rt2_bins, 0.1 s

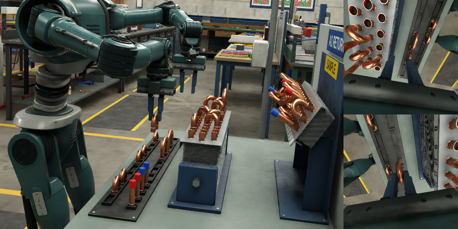R 347 -98 207, 0 0 -100, 100 0 0, 15. L 406 170 255, 0 0 -100, -100 0 0, 29. Base. Camera 626 -1542 536, -15 97 -21, 98 17 6

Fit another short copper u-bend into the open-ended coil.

0 140 125 141 128 128 128 255 116 125 116 128 128 128 187 128 128 128
